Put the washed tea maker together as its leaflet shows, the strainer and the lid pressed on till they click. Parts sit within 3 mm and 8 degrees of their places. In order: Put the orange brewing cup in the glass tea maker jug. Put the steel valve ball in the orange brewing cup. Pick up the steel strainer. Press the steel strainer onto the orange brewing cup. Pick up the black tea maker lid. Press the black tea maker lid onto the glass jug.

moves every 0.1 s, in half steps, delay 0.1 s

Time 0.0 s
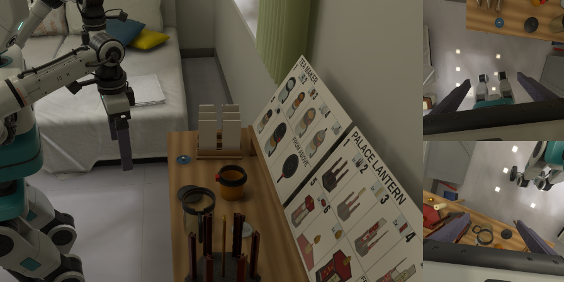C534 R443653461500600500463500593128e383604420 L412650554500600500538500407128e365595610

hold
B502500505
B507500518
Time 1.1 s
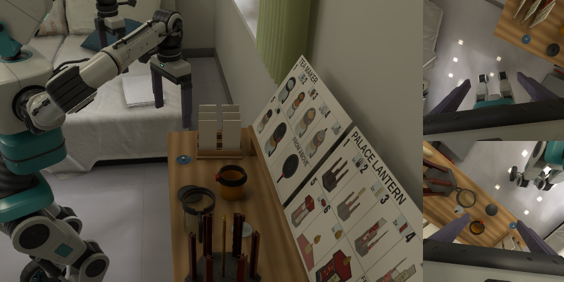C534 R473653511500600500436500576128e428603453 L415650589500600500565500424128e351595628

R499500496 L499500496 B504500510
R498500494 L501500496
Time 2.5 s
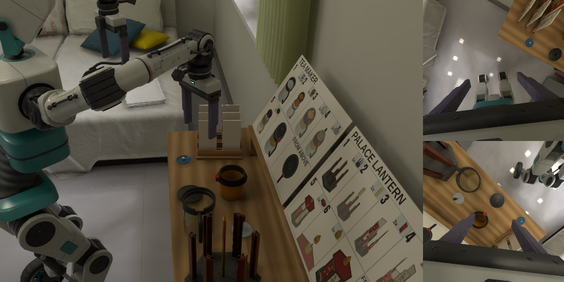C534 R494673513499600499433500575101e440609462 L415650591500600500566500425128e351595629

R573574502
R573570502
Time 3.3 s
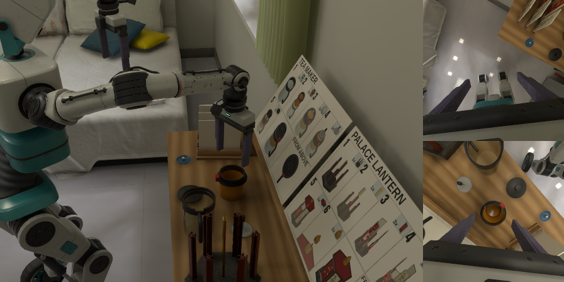C534 R515694514500600500433500574101e452616474 L415650591500600500566500425128e351595629

hold
R502524501
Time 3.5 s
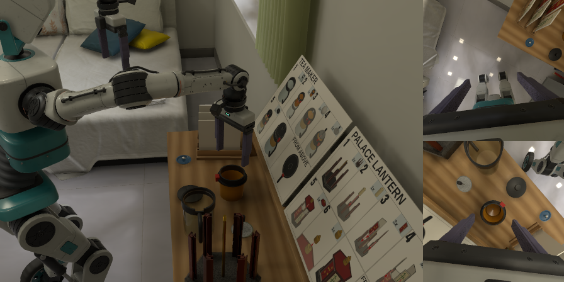C534 R515694514500600500433500574101e452616474 L415650591500600500566500425128e351595629

R502550501
R502566501
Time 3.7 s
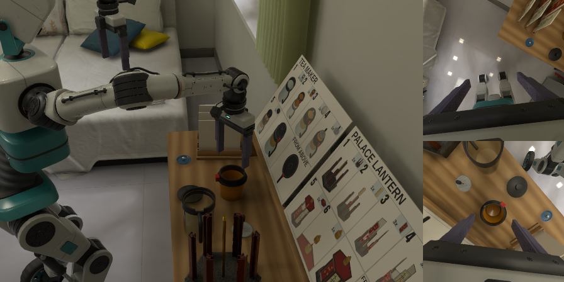C534 R515698514500600500433500574101e452617475 L414650591500600500566500425128e351595629

R502566501
R502554499
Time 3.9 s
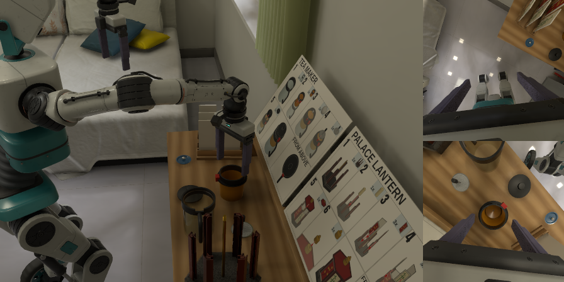C534 R515705514500600500433500574101e453619475 L415650591500600500566500425128e351595629

R500538500
R500520500
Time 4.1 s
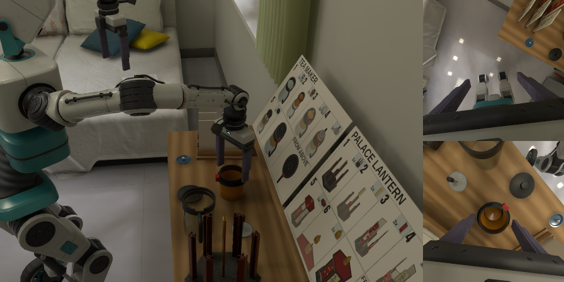C534 R515711514500600500433500574101e454621476 L415650591500600500566500425128e351595629

hold
hold
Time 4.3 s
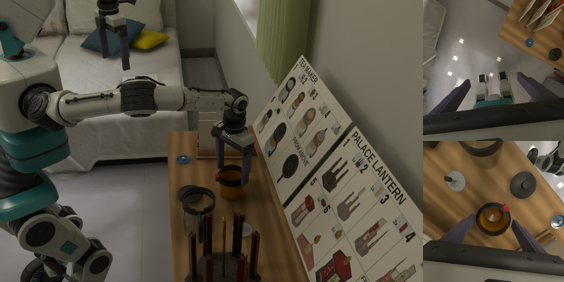C534 R515712514500600500433500574101e455622476 L415650591500600500566500425128e351595629

R500500500500500500460
R500500500500500500460
R500500500500500500460
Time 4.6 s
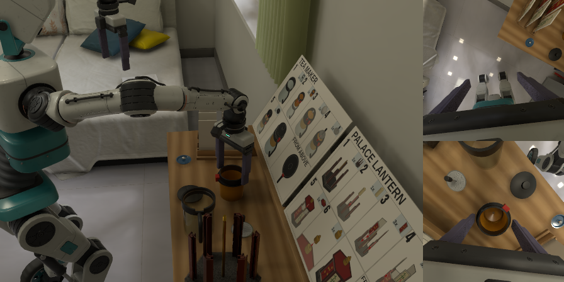C534 R515712514500600500433500574101e455622476 L415650591500600500566500425128e351595629

R500498500500500500460
R500500500500500500490
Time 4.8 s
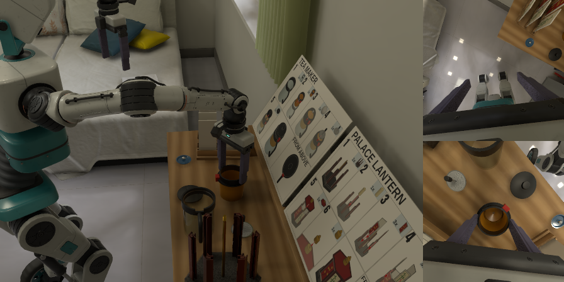C534 R515712514500600500433500574083e455622476 L415650591500600500566500425128e351595629

R500500500500500500490
R500500500500500500490
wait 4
R500484500500494500500
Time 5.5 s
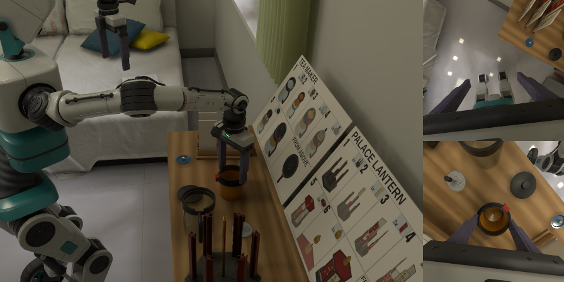C534 R515712514500600500433500574083e455622476 L415650591500600500566500425128e351595629

R500466500500488500500
R500456500500478500500
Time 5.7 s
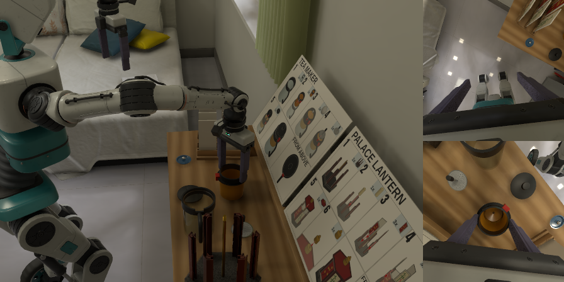C534 R515710514500600500430500572083e455622475 L415650591500600500566500425128e351595629

R499452498500468500500
R497448497500464500500
